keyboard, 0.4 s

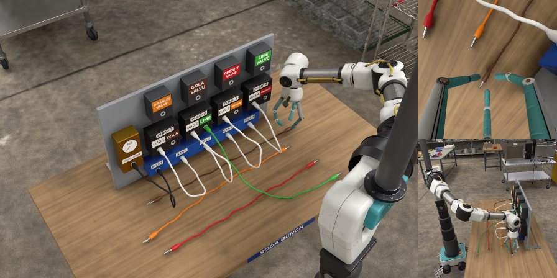R 306 1448 1454, 1 100 0, -58 1 82, 40, tips 0 -26 200, 23 13 200, -23 13 199. Base. Camera 1492, -1 73 69, 100 1 0

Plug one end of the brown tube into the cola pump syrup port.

> a2 f24 e1 x13 thumb 0 7 -1 index -7 -5 -1 middle 5 -3 0
